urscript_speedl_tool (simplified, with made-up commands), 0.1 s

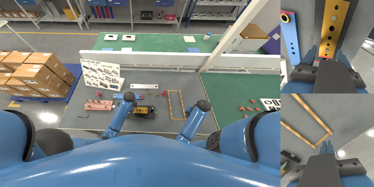R 382 750 219, 0 100 1, 82 0 -58, 5. L -70 764 287, 0 100 1, -4 1 -100, 69. Base. Head 0 60. Camera 848, 0 87 50, 100 0 0

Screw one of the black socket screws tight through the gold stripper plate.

right: speedl(in_tool([0.000, 0.000, 0.000, 0.00, 0.00, 0.00]), a=5)
right: rq_move(235)
left: speedl(in_tool([-0.035, -0.024, -0.159, 0.53, 0.22, -0.24]), a=5)
left: rq_move(68)
set_base([0.000, 0.000, 0.00])
set_head([0.00, 0.00])
